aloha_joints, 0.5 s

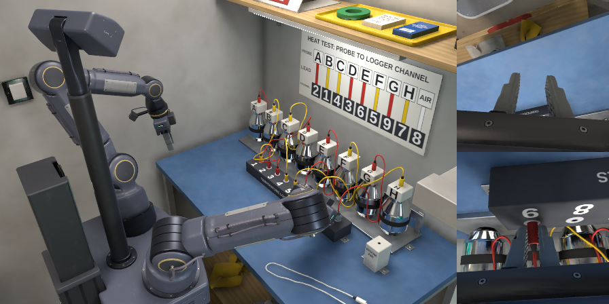R joints 31 60 40 99 -135 42 94, 642 -203 72, 74 -2 -67, 2 100 -1, 12. L joints 13 -18 7 127 -14 60 -28, 286 271 262, 16 -8 -98, 44 90 0, 32. Torso joints 512. Base. Camera -215 -931 1030, 44 72 -54, 83 -55 -5
[0.234, -0.310, 0.127, 2.224, -0.244, 1.045, -0.487, 0.29, 0.532, 1.040, 0.694, 1.730, -2.351, 0.726, 1.640, 0.11, 0.512, 0.000, 0.000, 0.000]

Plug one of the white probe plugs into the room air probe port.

[0.234, -0.313, 0.127, 2.223, -0.243, 1.048, -0.487, 0.29, 0.558, 0.915, 0.735, 1.872, -2.295, 0.753, 1.662, 0.23, 0.512, 0.000, 0.000, 0.000]
